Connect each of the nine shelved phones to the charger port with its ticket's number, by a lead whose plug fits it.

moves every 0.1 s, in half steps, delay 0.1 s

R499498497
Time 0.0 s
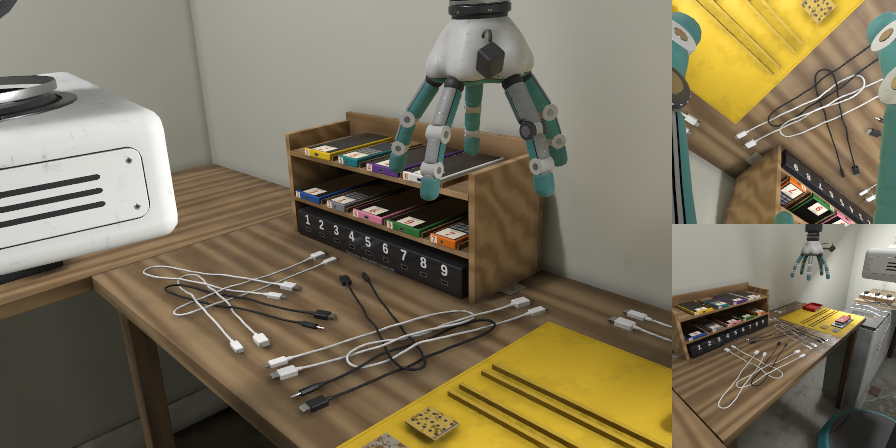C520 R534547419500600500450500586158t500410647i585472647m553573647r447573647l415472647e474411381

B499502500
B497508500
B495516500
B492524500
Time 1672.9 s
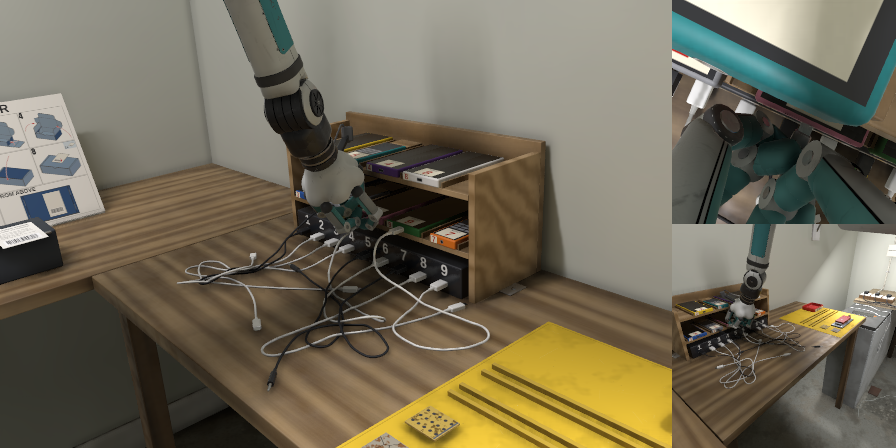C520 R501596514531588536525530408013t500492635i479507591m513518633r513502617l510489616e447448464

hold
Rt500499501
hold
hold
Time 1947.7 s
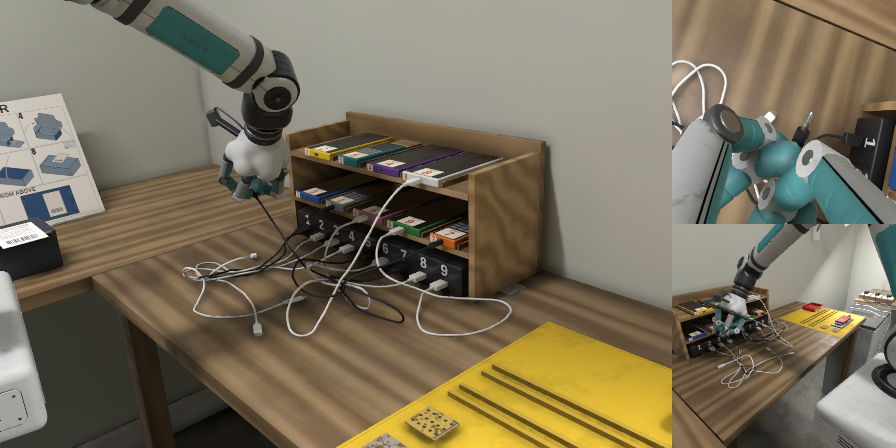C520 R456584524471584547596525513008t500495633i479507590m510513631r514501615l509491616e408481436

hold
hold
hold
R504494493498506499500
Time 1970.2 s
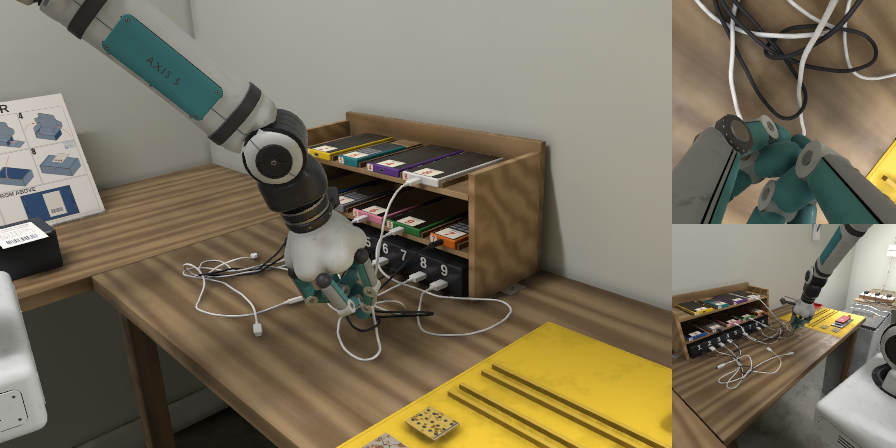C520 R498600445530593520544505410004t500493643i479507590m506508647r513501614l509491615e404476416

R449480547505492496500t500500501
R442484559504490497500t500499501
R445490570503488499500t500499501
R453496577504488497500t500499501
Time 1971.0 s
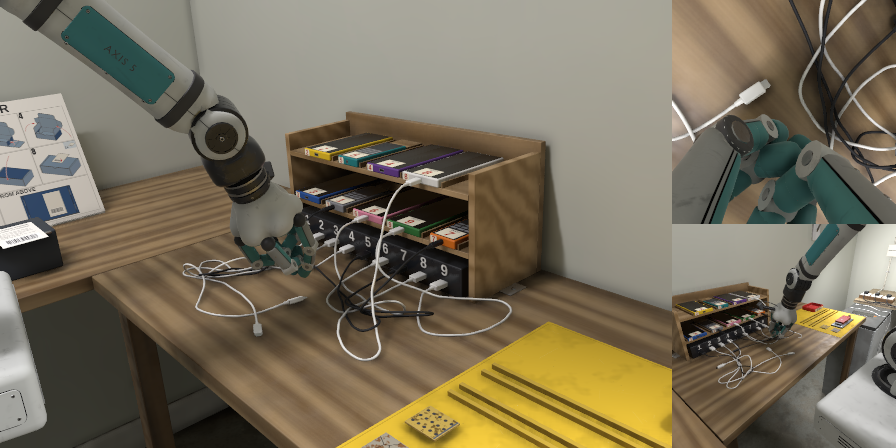C520 R476597478530591528558506419006t500491646i479507590m506508647r513501614l509491615e392474418

R492508571503490499500
R510512565502490501500
R518514563502492501500
R520512555502494501500
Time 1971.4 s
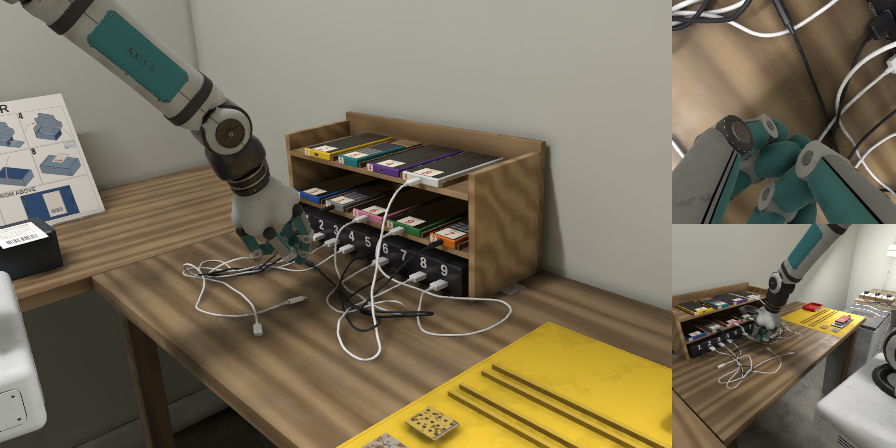C520 R476600493527591530564506423006t500491646i479507590m506508647r513501614l509491615e399476426

R516508541503494499500
R510502524
R502500508
R500498500500500500500
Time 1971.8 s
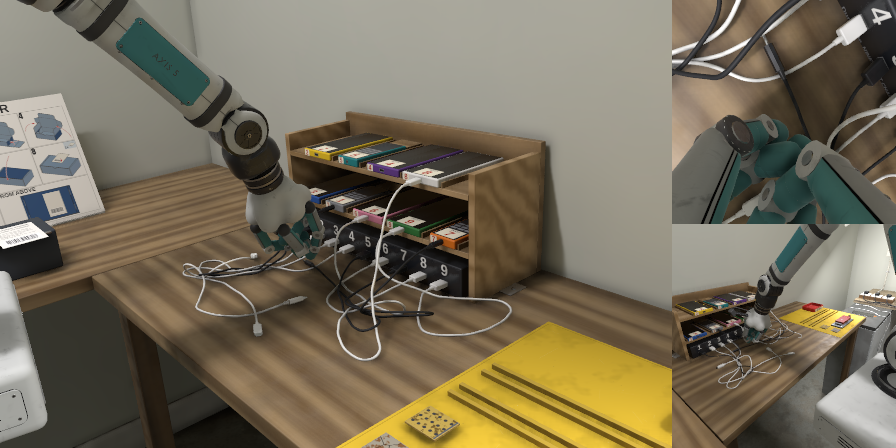C520 R479601500527591532566507425006t500491646i479507590m506508647r513501614l509491615e402478430

hold
hold
R504502500503506499500
R509506505504516497500
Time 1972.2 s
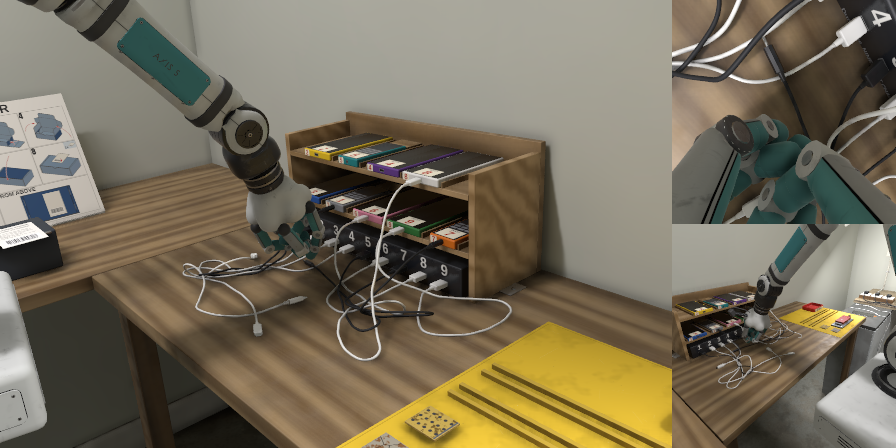C520 R479601500527591532564507424006t500491646i479507590m506508647r513501614l509491615e403478430

R512514511505524496500
R516518516506530494500
R517518519505530496500
R518518517505528496500
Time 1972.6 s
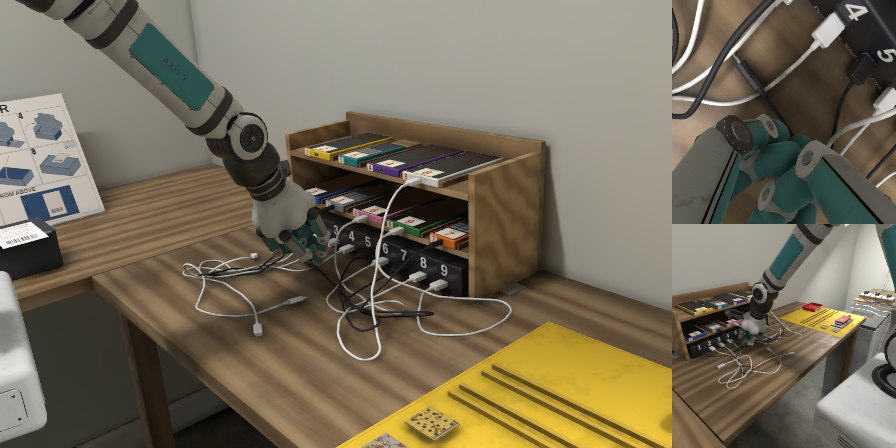C520 R482605503535589529550508414006t500491646i479507590m506508647r513501614l509491615e405479434

R517516514504522497500
R515516511502514501500
R509516505499508502500
R503514499
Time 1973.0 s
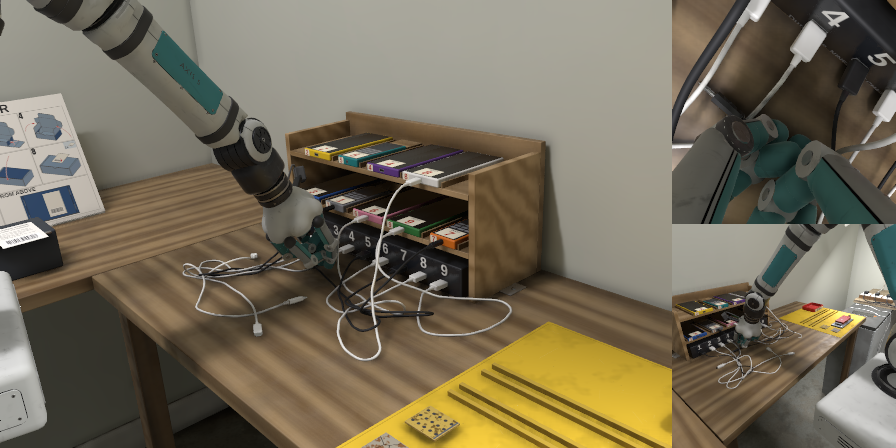C520 R486609507540589524537509408006t500491646i479507590m506508647r513501614l509491615e409483440

R495508493495500504500
R489502487492498510500
R485498485490496513500
R481496480487494516500
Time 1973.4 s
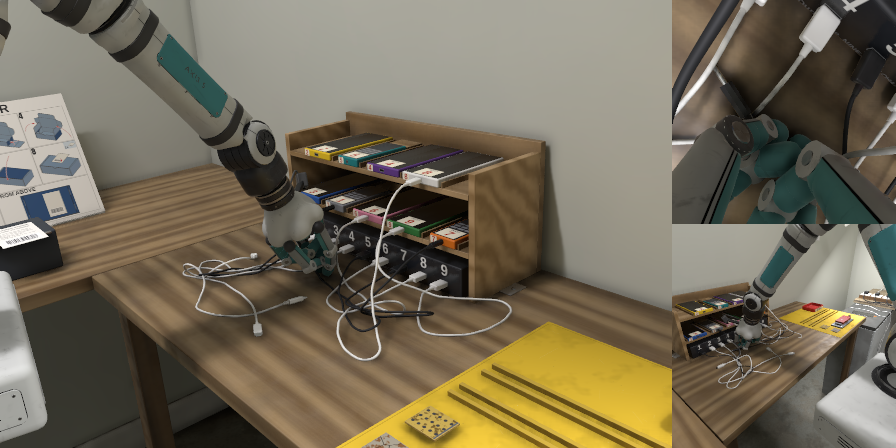C520 R484611504534592520538506408006t500491646i479507590m506508647r513501614l509491615e410483440

R479496477486492517500
R477496476487490516500
R474496472491490511500
R473498471493490508500
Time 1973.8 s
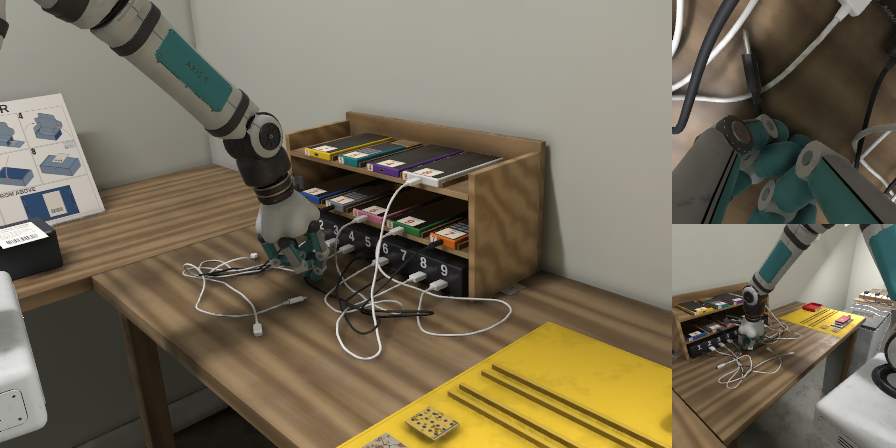C520 R479611499523597513544502410006t500491646i479507590m506508647r513501614l509491615e409483439

R471498470493490508500
R474496472494490506500
R482496479495492504500
R487494486495492504500
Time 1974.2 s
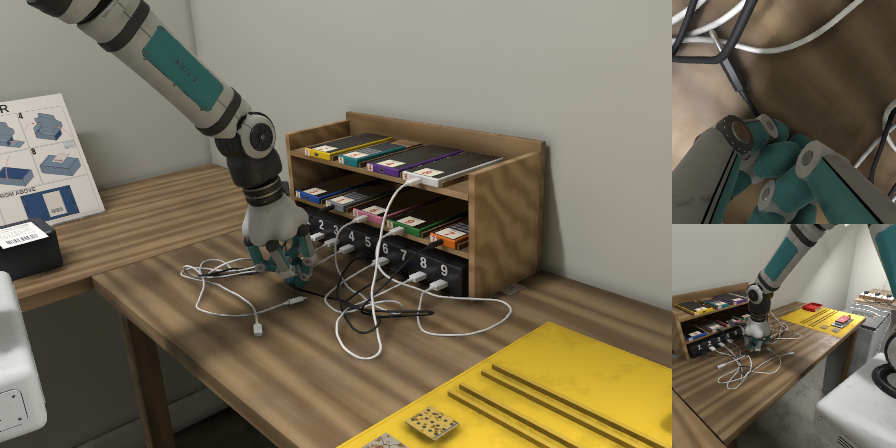C520 R473610494518598510550500413006t500491646i479507590m506508647r513501614l509491615e407481436

R497484494500488500500
R504474497505484496500
R505464496507478495500
R504458493510472494500
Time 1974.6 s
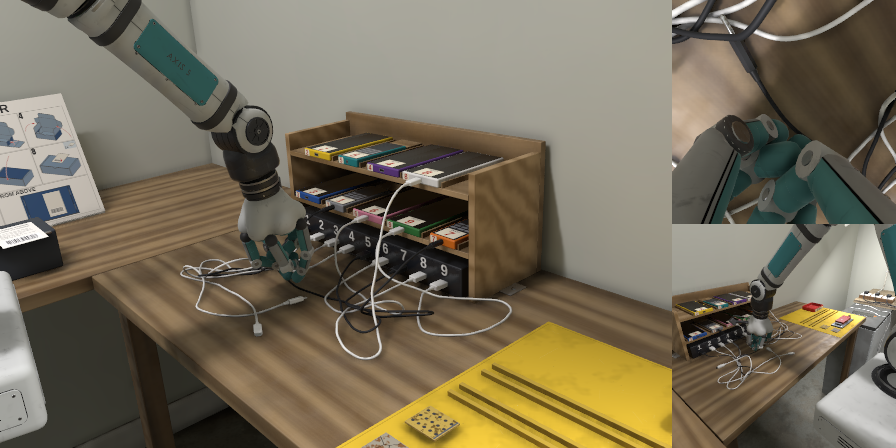C520 R473607493518598513558500419006t500491646i479507590m506508647r513501614l509491615e405480434

R504464493510474494500
R503474495507480495500
R502486497
R499494497
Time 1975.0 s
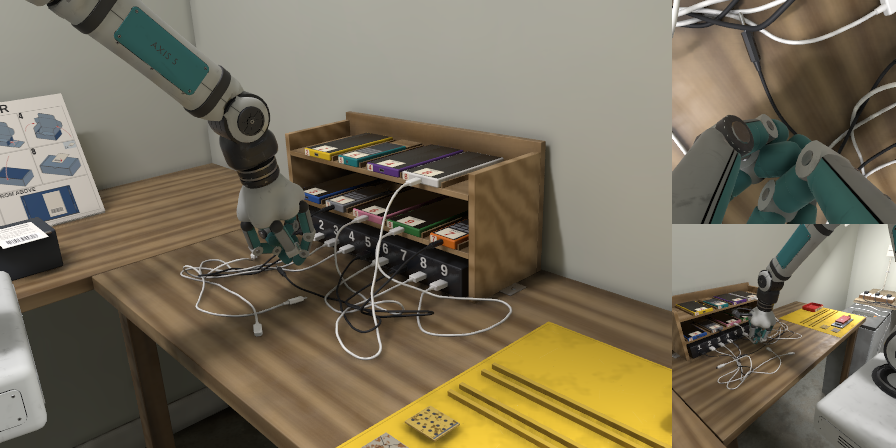C520 R474600493518596522572502430006t500491646i479507590m506508647r513501614l509491615e401477428

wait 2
R499498497
hold
R500498496
hold
R498498495
